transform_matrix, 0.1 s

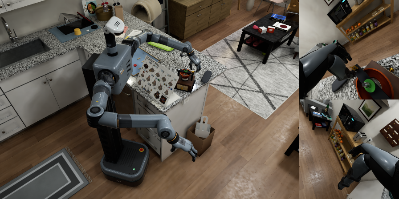R 630 -445 396, -1 0 -100, 100 7 -1, 96, tips 16 -13 122, 29 106 123, 6 107 124, -18 107 121. L 542 530 200, 0 1 -100, -94 34 0, 36, tips 17 -21 123, 26 -74 124, 6 -74 124, -13 -40 67. Base. Camera 684 -1134 1494, -23 66 -71, 95 30 -2
right matrix: -0.067 0.998 -0.006 0.630 0.998 0.067 0.001 -0.445 0.002 -0.006 -1.000 0.396; gripper: 0.096; thumb: 0.016 -0.013 0.122; index: 0.029 0.106 0.123; middle: 0.006 0.107 0.124; ring: -0.018 0.107 0.121
left matrix: -0.340 -0.940 -0.002 0.542 -0.940 0.340 0.006 0.530 -0.005 0.004 -1.000 0.200; gripper: 0.036; thumb: 0.017 -0.021 0.123; index: 0.026 -0.074 0.124; middle: 0.006 -0.074 0.124; ring: -0.013 -0.040 0.067
base: 0.000 0.000 0.000

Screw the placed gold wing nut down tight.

right matrix: -0.067 0.998 0.000 0.627 0.998 0.067 0.001 -0.446 0.001 0.000 -1.000 0.398; thumb: 0.017 -0.012 0.122; index: 0.029 0.107 0.123
left matrix: -0.074 -0.997 -0.001 0.531 -0.997 0.074 0.004 0.529 -0.004 0.002 -1.000 0.202; gripper: 0.029; thumb: 0.017 -0.026 0.123; index: 0.026 -0.070 0.124; middle: 0.006 -0.070 0.124
base: 0.000 0.000 0.001
